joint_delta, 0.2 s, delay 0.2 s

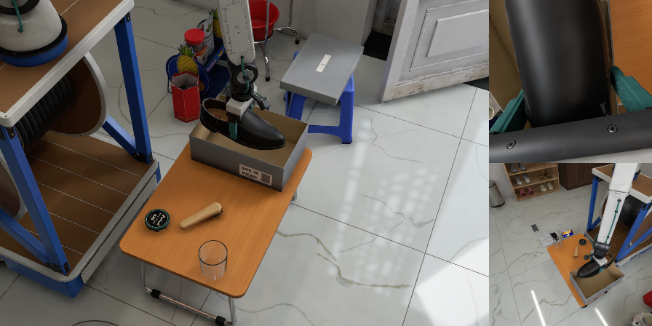R joints -38 76 97 -1 8 40, 648 292 444, -1 -1 -100, -2 -100 1, 94. Camera 1188 -876 1749, -27 60 -76, 91 42 1

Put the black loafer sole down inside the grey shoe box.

R474573396502527510490
